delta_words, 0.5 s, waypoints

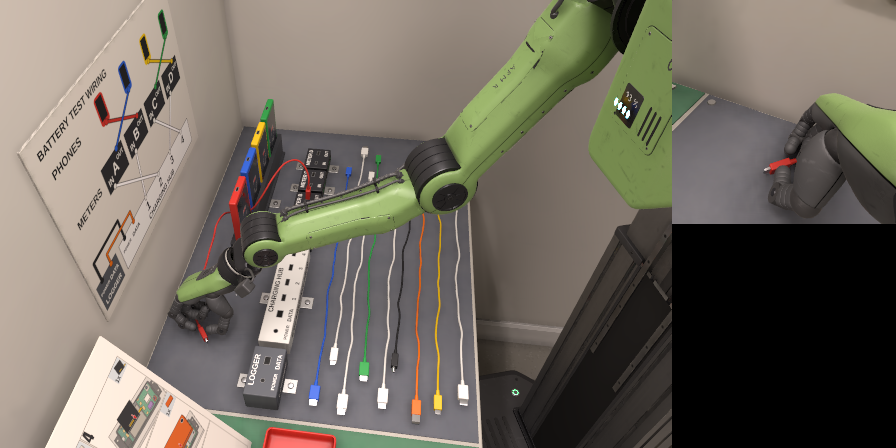R -229 819 518, -6 95 -30, -98 0 20, 7, tips 17 31 106, 18 63 107, 6 43 74, -10 40 66. Base. Camera 824, 0 73 69, 100 0 0

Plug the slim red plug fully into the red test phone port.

R left 13 up 1 near 3 tipaway 0 close 1t500500499i500500500m500500499r500500499 B500500500
